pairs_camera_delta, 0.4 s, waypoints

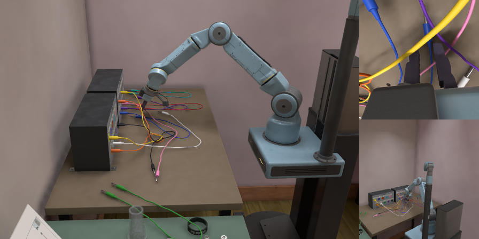R -178 -53 1719, -43 80 43, 12 -42 90, 20. Base. Camera 748, 1 -90 -43

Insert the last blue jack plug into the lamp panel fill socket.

position x=-12 y=+29 z=+21 rotation rx=+0.5 ry=+0.5 rz=+0.2 | base forward=+0 left=+0 turn_left=+0.0
